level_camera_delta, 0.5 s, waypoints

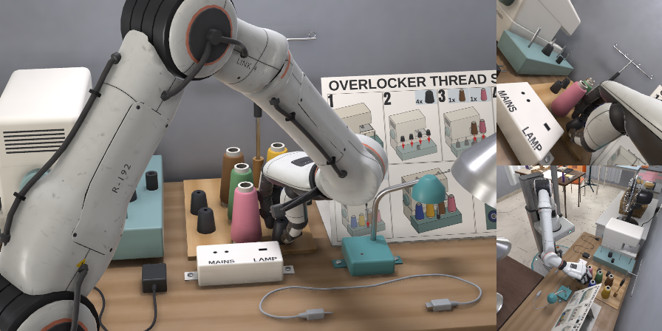R 50 713 1269, -7 94 35, -44 -34 83, 22, tips 22 43 176, 34 85 178, 9 88 178, -14 57 91, -30 56 81. Base. Camera 746, -1 43 90, 100 1 0

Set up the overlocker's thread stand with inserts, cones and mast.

R497430502500496500484t501511497i499496498m500494498r500501493l500502494 B500500500
